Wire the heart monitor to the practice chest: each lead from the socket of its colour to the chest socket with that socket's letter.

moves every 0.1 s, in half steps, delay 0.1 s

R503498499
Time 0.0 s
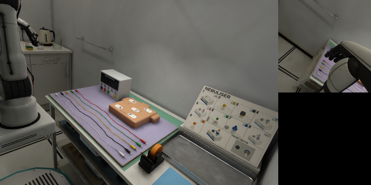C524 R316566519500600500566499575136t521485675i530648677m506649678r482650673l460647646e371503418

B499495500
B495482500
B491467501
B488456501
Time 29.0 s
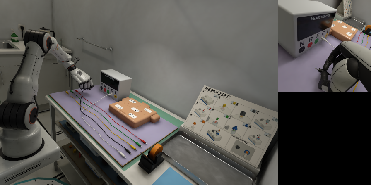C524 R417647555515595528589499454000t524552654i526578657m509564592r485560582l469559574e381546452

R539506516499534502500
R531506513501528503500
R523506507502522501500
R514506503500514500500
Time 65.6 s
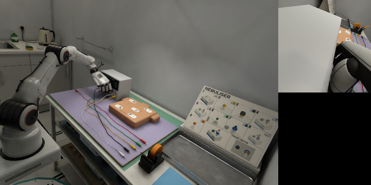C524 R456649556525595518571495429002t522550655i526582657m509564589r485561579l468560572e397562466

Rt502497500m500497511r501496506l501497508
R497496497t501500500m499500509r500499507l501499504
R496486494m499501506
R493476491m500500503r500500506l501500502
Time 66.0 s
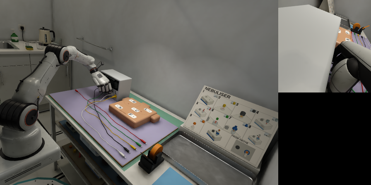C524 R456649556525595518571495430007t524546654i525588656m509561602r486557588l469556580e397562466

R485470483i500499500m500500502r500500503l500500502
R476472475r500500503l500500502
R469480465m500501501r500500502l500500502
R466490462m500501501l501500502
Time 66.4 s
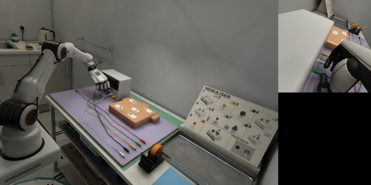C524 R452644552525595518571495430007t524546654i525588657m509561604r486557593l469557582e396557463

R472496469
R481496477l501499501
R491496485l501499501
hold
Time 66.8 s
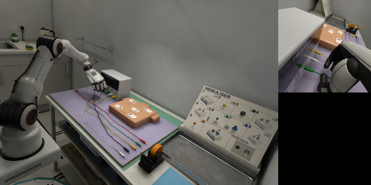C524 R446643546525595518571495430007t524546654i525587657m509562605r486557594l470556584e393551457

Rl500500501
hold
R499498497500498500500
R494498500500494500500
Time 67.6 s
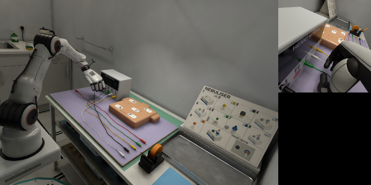C524 R442643547523595521579494438007t524546654i525587657m509562605r486557594l469556585e391549455

R460502503500464500500
R457500504502464501500
R460500503503464499500
R458500502501462498500
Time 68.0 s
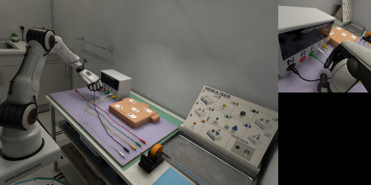C524 R433644549517595526592494461007t524546654i525587657m509562605r486557594l469556585e387543448

R457500504500462500500
R457500504502464501500
R459500505502464501500
R460500503501464498500
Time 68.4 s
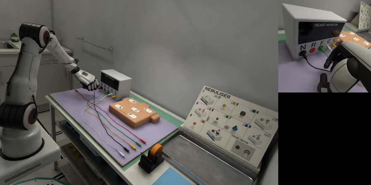C524 R423645550510595530599493489007t524546654i525587657m509562605r486557594l469556585e385538440

R459502505501464498500
R459502505502464501500
R459502505502464501500
R459500505500462500500
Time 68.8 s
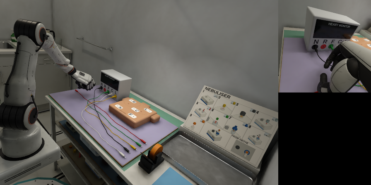C524 R414646552503595532598492517007t524546654i525587657m509562605r486557594l469556585e384535434

R459502505500462500500
R459502505503464499500
R461504506503464499500
R460504507502464501500
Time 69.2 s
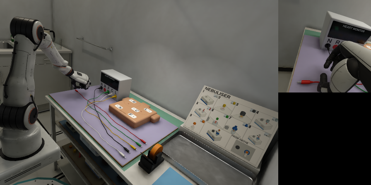C524 R404647554495595532590490543007t524546654i525587657m509562605r486557594l469556585e384533430

R461504506502464501500
R465506505500466500500
R472506504500472500500
R481508503502480501500
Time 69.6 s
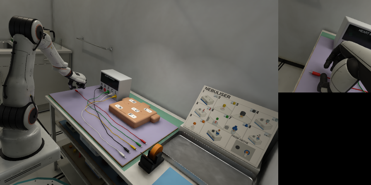C524 R395648555488595529575490565007t524546654i525587657m509562605r486557594l469556585e385532427

R489508500502488501500
R498504499502494501500
hold
hold
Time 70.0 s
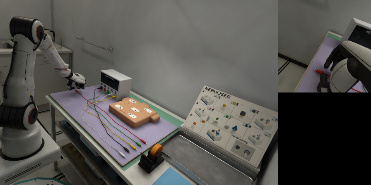C524 R393650556485595529569489571007t524546654i525587657m509562605r486557594l469556585e385532428

hold
R504506510
R508518518
R507526516
R504524506500498500500
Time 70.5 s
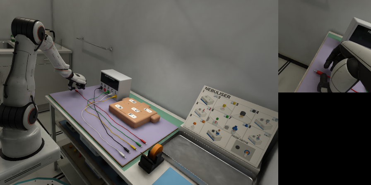C524 R393652558485595529569489571007t524546654i525587657m509562605r486557594l469556585e385533431

R502518501
R503516499
R501512498
R501510498
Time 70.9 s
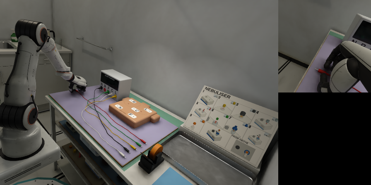C524 R394657559485595528568490572007t524546654i525587657m509562605r486557594l469556585e386535435

hold
hold
Rt500499501
hold
Rt500502501i500497500
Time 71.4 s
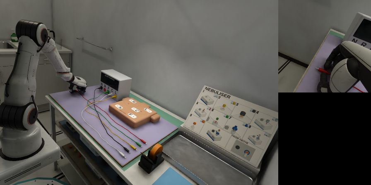C524 R394658559484595528569490572007t524546654i525587657m509562605r486557594l469556585e386535435

Rt500504501i500495500
hold
Rt500504500i501495500
Rt500503500i501495500
Rt500503500i501495500
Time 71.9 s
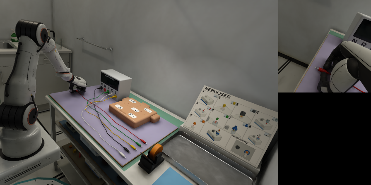C524 R394658559484595528569490572002t525549654i525583657m509562605r486557594l469556585e386535435

Rt499503500i500495500
Rt500504500i499500500
Rt499500500
Rt500501499i501497498m500500499r500500499l501500499
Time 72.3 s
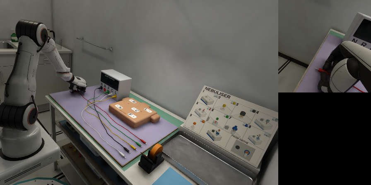C524 R394658559484595528569490572000t525551655i526578657m509562605r486557594l469556585e385535435

Rt500502499i501494498m500499495r500500496l501500496
Ri501495498
Rt500503499m500500495r500500496l501501496
Rm500500495r500500496l501501496
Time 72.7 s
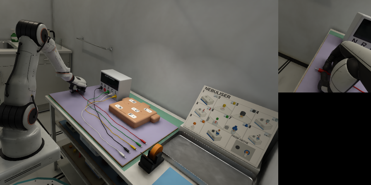C524 R394658559485595528569490572000t525550654i526577656m509561601r486557591l470556581e386535435

Rr500500496
Rm500500496r500501496l500501497
R501492498m500500496r500501496l500501497
R501484498
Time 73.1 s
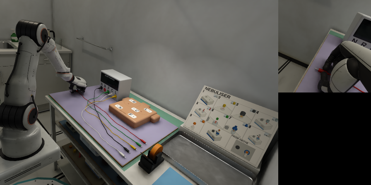C524 R394658559485595529569489572000t525551654i526577656m509561596r486557586l470557577e386535435

R503472497500502500500m500501497r499501498l500501498
R506466496499506502500t500502500i500498500m500501500r499502499l500501500
R512466496499516502500m500501502r499502501l500500501
R519472495499524502500m500500503r500501502l501499502
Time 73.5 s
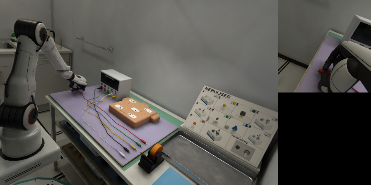C524 R395654559485595529570490570000t525551654i526577657m509562592r486558583l469558575e386534432

R523476492501530503500t500503499i500497499m500500503r500500502l501499502
R528482490501536503500
R530486491498538504500t501504499
R532490491498538504500i501496498
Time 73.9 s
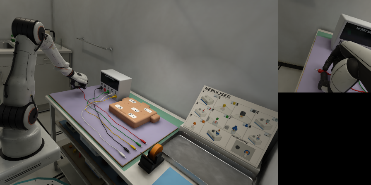C524 R400648558489594532584491553000t524551655i526577657m509562596r486559585l470558577e385533431

R532492491499538502500m500500499r500501499l500500499
R534494490499538502500t500505498i501495497m500501498r500501498l500500498
R534494492498536504500m500501497r500501497
R534496492498538504500m500501497l501501498
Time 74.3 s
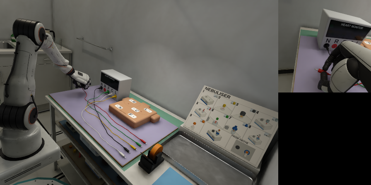C524 R407647557496594534596494527000t525551655i526577657m509563595r486559584l469558576e384535434

R534498492499538502500r500501498
R534498492499538502500
R534500492499538502500
R534500492499536502500
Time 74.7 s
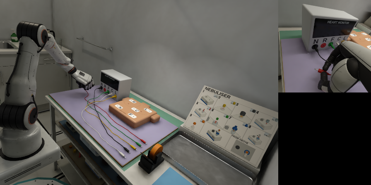C524 R415646555503594534600497498000t524551655i526577657m509564592r486560582l470559574e384537439

R534500490498536504500
R534500490498538504500
R534500492499538502500
R533500494501536503500
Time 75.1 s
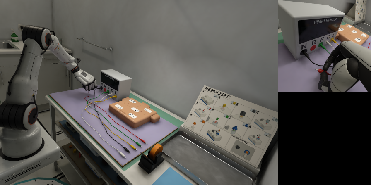C524 R423647553510594531595500470000t524551655i526577657m509564592r486560582l470559574e385541446

R534502492500538504500
R534504492498538504500
R528506494499534502500
R524506495499528502500
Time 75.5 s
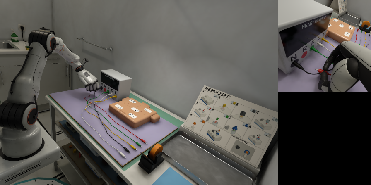C524 R430647552516595528583503444000t524551655i526577657m509564592r486560582l470559574e387547453

R518506494499520502500
R510506498500514500500
R503504497
Rt501504498i501497498
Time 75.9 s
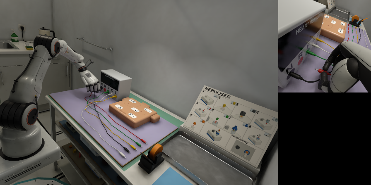C524 R434649551519595524572503431000t524551655i526577657m509564592r486560582l470559574e389552458

Rm500499502r500499501l500499501
Rm500499503r500499502l500499502
R503498499i500496498m500499504r500499503l500499503
R510498506502502501500t501506497i501494497m500500501r499500501l501500501
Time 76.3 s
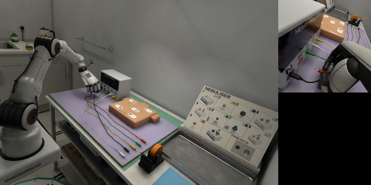C524 R434649551519595524572503431000t525551655i527577657m510563594r486560583l469558575e389552458

R521498517502506501500t501508496i501492496m500501498r499501498l501501499
R529500525500506500500m500501496r500501496l500501497
R532498528500506500500t501509496i502491496m500501496l500501497
R529498525501504498500t501511495i502490495m500501497r500501497
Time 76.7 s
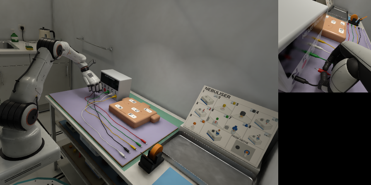C524 R438649555520595524570503428000t525551655i526577657m510563593r486560583l469558575e391556462

R522498520501502498500t501513494i502488494
R514498514t501514493i502487492m500500499
R510496508503500499500t501510495i502491495m500500498r499501498l500501499
R508496506t501509496i502492496
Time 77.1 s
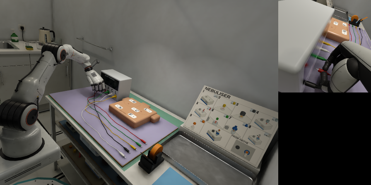C524 R443650560521595523568503427000t525551655i526576657m510564590r486561580l469559573e393562467

R508496506
R507498505
R507498505
Ri501491495m500500501
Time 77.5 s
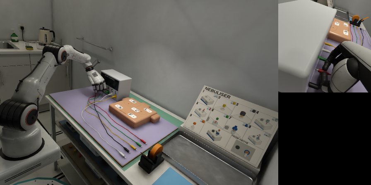C524 R445649561521595524568503427000t524551655i527576658m510564588r485561579l468560572e394563468

Rt502511495i501490494
Rt503513494i502488493
Rt502512495i502489494
Rt502513494i502488493
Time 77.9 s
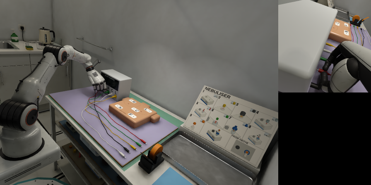C524 R445649562521595524568503427000t524551655i526577658m510564589r485561579l468560572e394563468

Rt502511495i502490494m500500499
Rt502509496i502492496
hold
R501498498t502510495i501491494m500500501
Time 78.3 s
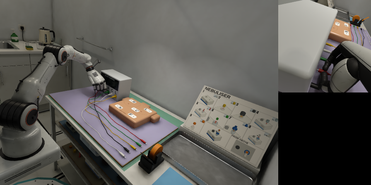C524 R445649562521595524568503427000t524552655i527577658m510564588r485561579l468560572e394563468

Rt502512494i501489493
Ri502488493
R503498499
R504498502
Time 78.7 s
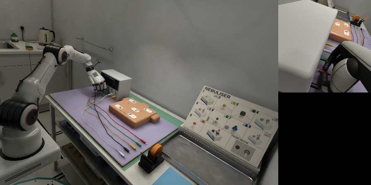C524 R445649562521595524568503427000t524552655i526577658m510564589r485561579l468560572e394564468

R507498503t503514493i503487492
R507498503t503516492i503485491
R509496504t504519490i504483489
R508496506t504521489i503480488
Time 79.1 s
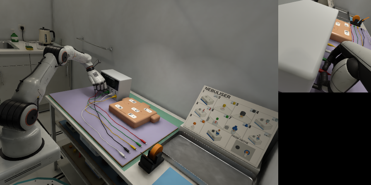C524 R446649562521595524568503427000t524552655i527577658m510564589r485561579l468560572e394564468

R508498506t505523487i505478486
R510498506t506525486i505476484
R511498509
R511498509
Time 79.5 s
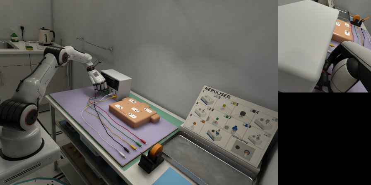C524 R446649563521595524568503427000t522552655i526577658m510564589r485561579l468560572e395565469

Ri505476483
hold
hold
R506498502t504513494i503487493
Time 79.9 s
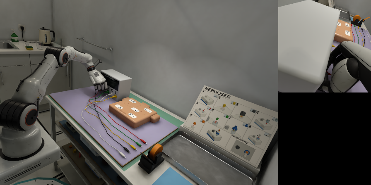C524 R447649564521595524568503427000t522553655i526577658m510564589r485561579l468560572e395566469

R504498502t501500500i500499500
R504498502t500499500i500501500
R502498501t500498500i499502500
Rt500497500i499502500
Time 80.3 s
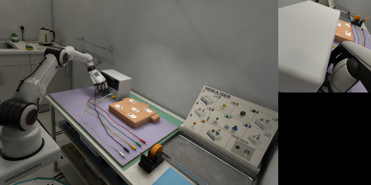C524 R447649564521595524568503427000t522552655i527578658m510564589r485561579l468560572e395566469

Rt500497500i499503500
Rt501491500i498511499m500498506r500498505l501498504
Rt501491500i498512498m499499508l500499505
R500498496t502493500i498511499m499500508r501497510l501498505
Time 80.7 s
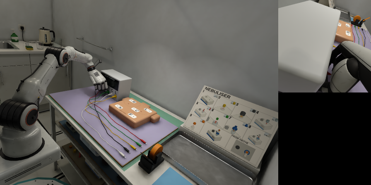C524 R447649564521595524568503427006t523545655i526583656m510563593r485560582l469559574e395566470

R500498494t501501500i498508500m499499509r500499506l502497505
R499490491t501504500i499506501m500499507r500500505l502497505
R496480488t500505500m500499505r500500503l500500504
R486472481i500498501m500500503r500500503l500500504
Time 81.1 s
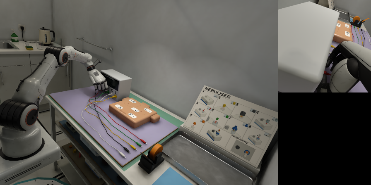C524 R447648563522595523568503427011t524544655i524592656m509562603r486558590l470556581e395565469

R476472475i501495501r500500503
R469478465r500499502
R468488463i500496500r500499502l501500501
R473494467
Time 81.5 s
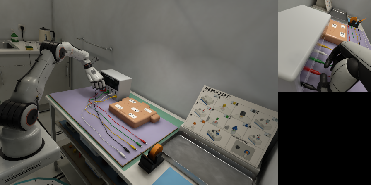C524 R441643558521595524568503427007t524546655i525588657m509561605r486558593l469556584e393558464

R479496476
R490496487
hold
hold
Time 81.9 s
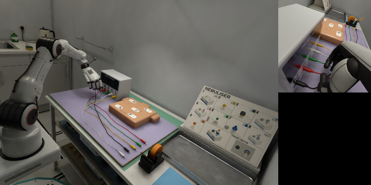C524 R438643554522595524568503427007t524547655i525587657m509561605r486557594l470556584e390554460

R508492486499504502500t500499500i500500499
R518486473497510501500
R534486454497518501500
R547490437498522499500
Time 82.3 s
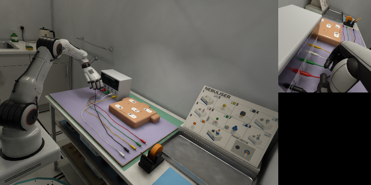C524 R440641550522595522564503424007t524546655i525588656m509561605r486557594l470556584e391553459

R557494424498526499500
R560494417496530500500
R564498414496532500500
R564498414496530500500
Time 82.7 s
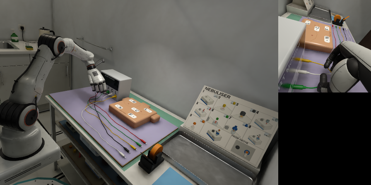C524 R453640533526595516547502412008t524546655i525588656m509561605r486557594l470556584e396549454

R564498414496530500500
R566496413496532500500
R566498413494532500500
R564500414494530500500
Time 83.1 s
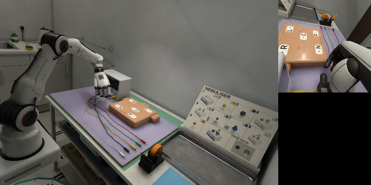C524 R467640514528596508526500403008t524546655i525588656m509561605r486557594l470556584e403546449

R564500414496530500500
R566498415496532498500
R566498415496532498500
R566500415494530500500
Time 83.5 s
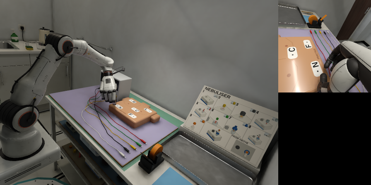C524 R481640496528596499503498400008t524546655i525588656m509561605r486557594l470556584e410545444

R566500413494530500500
R566500415496530500500
R565498416496530500500
R563498416496530498500
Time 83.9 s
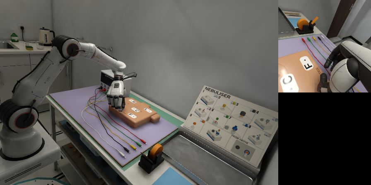C524 R495640477526596490481495402008t524546655i525588656m509561605r486557594l470556584e419546441

R564500414496530498500
R565498416496530500500
R566500415494530500500
R566504415494530498500
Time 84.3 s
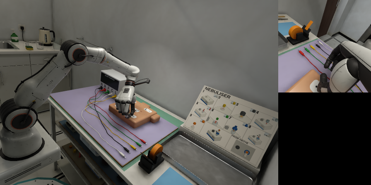C524 R509640458523596482459492409008t524546655i525588656m509561605r486557594l470556584e429549437

R565508416496530498500
R562512417496528498500
R554522427496526498500
R547530439496524498500
